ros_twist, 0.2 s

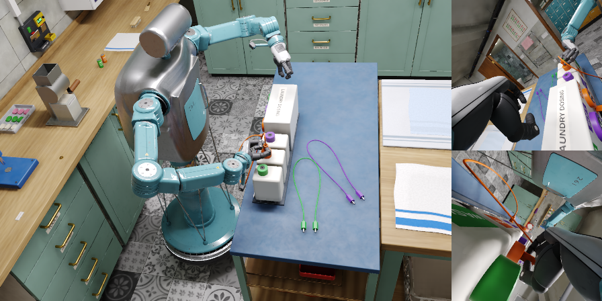R 477 -200 1044, 78 56 -28, -58 81 0, 2, tips 13 36 104, 18 60 108, 6 46 62. L 500 97 1133, 19 -28 -94, -54 77 -34, 14, tips 17 -26 106, 17 -68 107, 6 -44 74. Base. Camera 750 -1301 2158, -27 67 -69, 96 23 -15

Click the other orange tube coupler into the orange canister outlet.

right_twist: {linear: {x: -0.008, y: 0.004, z: 0.039}, angular: {x: 0.00, y: 0.00, z: 0.00}}
right_gripper: {position: 0.000}
right_thumb: {thumb_x: 0.000, thumb_y: 0.000, thumb_z: 0.000}
right_index: {index_x: 0.000, index_y: 0.000, index_z: 0.000}
right_middle: {middle_x: 0.000, middle_y: 0.000, middle_z: 0.000}
left_twist: {linear: {x: 0.000, y: 0.000, z: 0.000}, angular: {x: 0.00, y: 0.00, z: 0.00}}
left_gripper: {position: 0.015}
left_thumb: {thumb_x: 0.000, thumb_y: 0.000, thumb_z: 0.000}
left_index: {index_x: 0.000, index_y: 0.000, index_z: 0.000}
left_middle: {middle_x: 0.000, middle_y: 0.000, middle_z: 0.000}
cmd_vel: {linear: {x: 0.000, y: 0.000}, angular: {z: 0.00}}
